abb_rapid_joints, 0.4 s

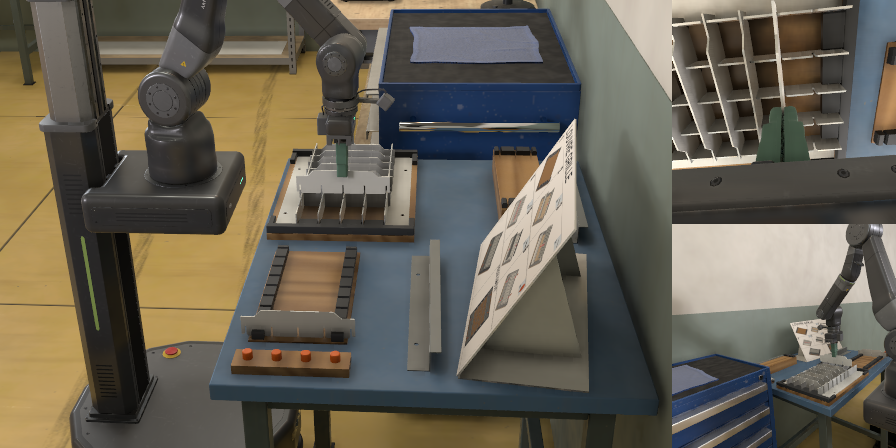R joints 10 28 108 0 44 -10, 415 -132 111, 0 0 -100, 0 -100 0, 1. Torso joints 464. Base. Camera 584 -1818 853, -10 89 -45, 100 9 -3
MoveAbsJ [10.3,28.0,107.9,-0.3,44.2,-10.1], vmax, fine, tool0;
g_MoveTo 0.7;
Set_torso [464.2];
Set_base [0.0,0.0,0.0];

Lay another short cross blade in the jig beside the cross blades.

MoveAbsJ [10.5,30.9,108.5,0.3,40.8,-10.7], vmax, fine, tool0;
g_MoveTo 0.0;
Set_base [0.1,-0.2,0.0];
